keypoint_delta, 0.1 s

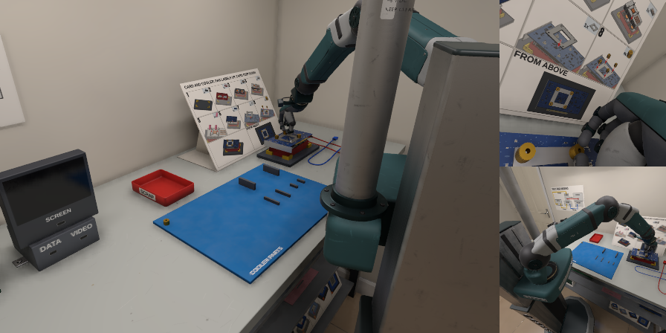R 141 410 1156, 0 100 0, -26 0 96, 1, tips 14 34 107, 20 57 109, 6 44 70. Base. Camera 478, 1 43 90, 100 -2 0

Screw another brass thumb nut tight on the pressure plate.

R499501500499500503501500495t505505497i500494497m500500500 B500500500
